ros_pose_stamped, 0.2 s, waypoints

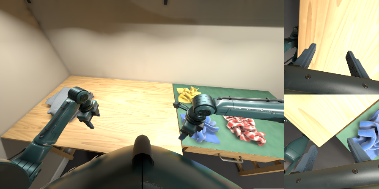R 321 -206 941, 0 0 -100, 81 -58 0, 70. L 399 276 905, -2 0 -100, 99 -10 -2, 70. Base. Head 0 45. Camera 114 3 1409, 70 0 -71, 0 -100 0
right_pose: {position: {x: 0.3206, y: -0.2065, z: 0.9405}, orientation: {x: -0.889, y: -0.458, z: 0.001, w: 0.002}}
right_gripper: {position: 0.0704}
left_pose: {position: {x: 0.3987, y: 0.2758, z: 0.9051}, orientation: {x: -0.743, y: -0.670, z: 0.006, w: 0.008}}
left_gripper: {position: 0.0699}
base: {forward: 0.0000, left: 0.0000, turn_left: 0.000}
head: {pan: 0.002, tilt: 0.787}

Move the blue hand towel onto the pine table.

right_pose: {position: {x: 0.3188, y: -0.2084, z: 0.9408}, orientation: {x: -0.889, y: -0.458, z: -0.001, w: 0.002}}
left_pose: {position: {x: 0.3969, y: 0.2741, z: 0.9074}, orientation: {x: -0.743, y: -0.669, z: 0.004, w: 0.009}}
base: {forward: -0.0287, left: -0.0197, turn_left: -0.041}
head: {pan: 0.002, tilt: 0.786}
